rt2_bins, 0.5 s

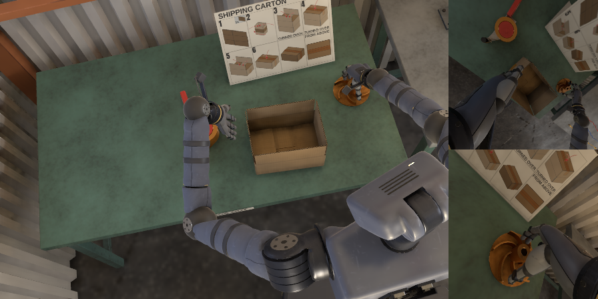R 701 -224 42, 0 0 -100, 100 10 0, 81, tips 15 -9 124, 24 88 125, 6 86 126, -10 40 66, -21 39 60. L 564 191 338, -8 -92 -38, -22 -36 91, 28, tips 56 -104 74, 27 -141 100, 4 -153 103, -18 -145 97, -40 -123 85. Base. Camera -93 280 1674, 39 1 -92, -26 -96 -12

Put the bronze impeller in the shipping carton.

0 128 128 128 128 128 128 65 128 128 128 128 123 128 128 122 128 128 128 128 128 128 128 128 128 128 128 128 128 179 128 128 128 128 128 128 128 128 128 128 128 128 128 128 128 128 128 128
